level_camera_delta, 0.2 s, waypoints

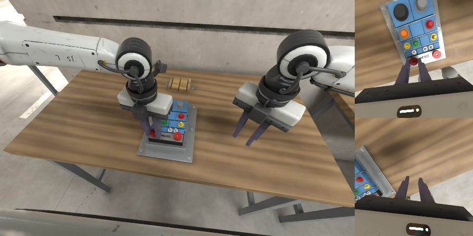R 200 378 227, 0 100 0, 73 0 -68, 32. L -80 404 259, 0 100 0, 95 0 -31, 26. Base. Head 5 52. Camera 491, 0 78 62, 100 0 0

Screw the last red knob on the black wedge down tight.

L498500501500554500492 B500500500
